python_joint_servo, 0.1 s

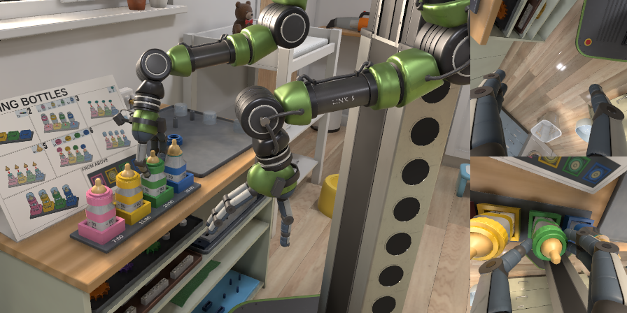R joints -15 -2 84 25 -65 122, 434 -104 110, -9 -17 -98, -41 -89 19, 46, tips 0 -32 145, 12 31 146, -12 33 147. L joints 0 -29 107 0 -100 0, 258 219 119, 30 0 -95, -95 0 -30, 126, tips 0 75 145, 12 -74 147, -12 -74 147. Torso joints 784. Base. Camera 429 911 592, -18 -89 -41, -98 17 5
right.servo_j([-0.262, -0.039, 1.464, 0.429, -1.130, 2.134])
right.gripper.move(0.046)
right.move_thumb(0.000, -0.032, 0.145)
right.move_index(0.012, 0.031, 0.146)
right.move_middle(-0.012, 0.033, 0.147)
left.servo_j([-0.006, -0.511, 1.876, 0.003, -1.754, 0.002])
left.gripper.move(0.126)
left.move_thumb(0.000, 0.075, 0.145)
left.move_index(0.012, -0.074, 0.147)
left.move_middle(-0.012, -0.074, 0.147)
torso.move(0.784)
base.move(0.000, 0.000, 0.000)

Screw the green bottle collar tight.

right.servo_j([-0.281, -0.054, 1.478, 0.315, -1.015, 2.466])
right.gripper.move(0.031)
right.move_thumb(0.000, -0.019, 0.142)
right.move_index(0.012, 0.021, 0.144)
right.move_middle(-0.012, 0.021, 0.145)
left.servo_j([-0.005, -0.512, 1.876, 0.003, -1.753, 0.001])
